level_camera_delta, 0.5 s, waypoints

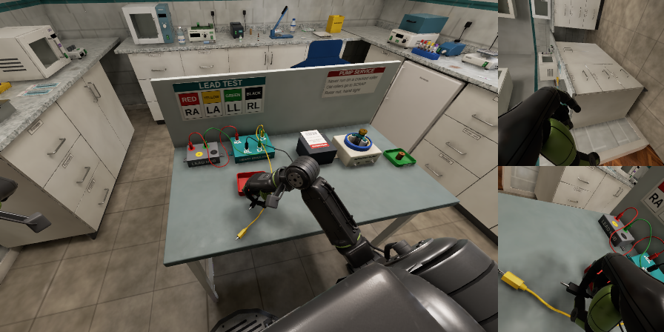R 21 522 347, -7 100 -4, -80 -3 59, 2, tips 17 34 106, 19 57 107, 7 44 64, -10 41 57, -22 41 52. L -548 355 208, -69 71 -13, 18 0 -98, 47, tips 15 -4 123, 15 -89 124, 6 -43 74, -10 -40 66, -22 -39 59. Base. Camera 557, 0 71 70, 100 0 0

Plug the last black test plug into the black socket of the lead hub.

R493382535528475498498t501510495i501492496m500500499r500501499l500500500 L500500500500500500499t500500500i500500500m500500500r500500500l500500500 B500500500
